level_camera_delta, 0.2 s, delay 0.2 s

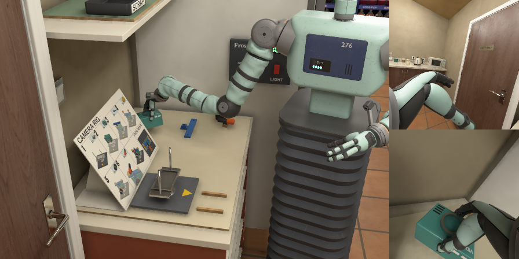R -210 854 1711, -27 96 -12, -39 1 92, 63, tips 12 2 105, 17 78 106, 3 79 105. L 348 590 970, -88 45 17, 30 25 92, 81, tips 13 10 103, 18 -89 104, 3 -89 105. Base. Camera 952, 0 48 88, 100 1 0

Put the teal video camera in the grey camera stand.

R508475505524484482486t504549488i499465496m500482498 L501500500500500500500 B500500500
